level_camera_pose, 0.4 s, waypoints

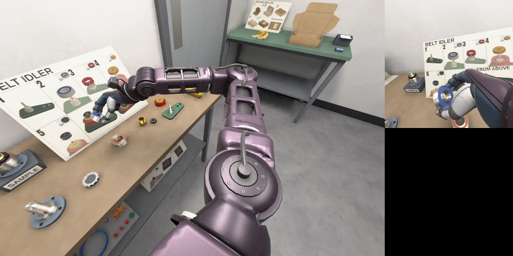R -295 307 327, -55 64 -54, -70 0 72, 40, tips 14 12 105, 20 65 105, 5 64 105, -9 36 47, -18 35 43. Base. Camera 477, 0 74 67, 100 0 0
R426577332445564446430500572040t500500500i500500500m500500500r500500500l500500500 B500500500

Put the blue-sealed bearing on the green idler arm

R426577332445564446430500572026t502524495i499489498m500488497r501499501 B463415411
